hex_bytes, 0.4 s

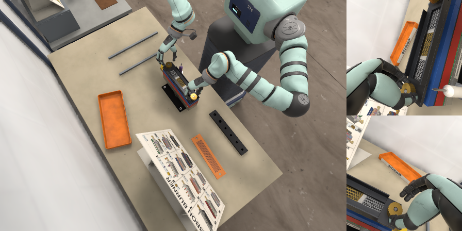R -3 765 511, 14 95 -28, -89 0 -45, 39, tips 13 13 104, 17 65 106, 4 65 105. L 108 788 353, 5 96 -27, 98 0 19, 19, tips 16 -24 104, 17 -55 105, 3 -56 105. Base. Camera 940, 2 95 32, 100 -2 0

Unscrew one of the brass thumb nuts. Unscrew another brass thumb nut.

8017FE7F06E77F9BA2833800800800800800800800800800800800800800800800EFE7EA8D787380976983E7FD7AC825800800800
